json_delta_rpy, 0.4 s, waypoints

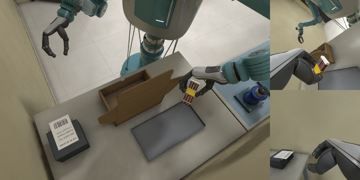R 574 -212 177, 53 51 -67, 77 -63 12, 28, tips 15 25 124, 21 68 125, 4 69 125. L 487 314 207, 28 -2 -96, 2 100 -2, 30, tips 15 -26 124, 20 -70 125, 4 -71 125. Base. Camera 849 235 742, -44 -16 -88, -47 88 7

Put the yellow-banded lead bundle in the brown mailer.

{"right": {"position": {"x": 0.1, "y": -0.1, "z": 0.0}, "grip": 0.30, "thumb": {"thumb_x": 0.1, "thumb_y": -0.4, "thumb_z": 0.0}, "index": {"index_x": -0.1, "index_y": -0.6, "index_z": 0.0}, "middle": {"middle_x": 0.0, "middle_y": 0.2, "middle_z": 0.1}}, "left": {"position": {"x": -51.1, "y": -63.7, "z": 50.3}, "rotation": {"roll": 2.6, "pitch": 2.3, "yaw": 16.1}, "grip": 0.16, "thumb": {"thumb_x": 2.0, "thumb_y": -23.9, "thumb_z": -7.9}, "index": {"index_x": -0.4, "index_y": 16.9, "index_z": -5.0}, "middle": {"middle_x": 0.3, "middle_y": 8.8, "middle_z": -2.9}}, "base": {"forward": 0.1, "left": 0.0, "turn_left": 0.0}}
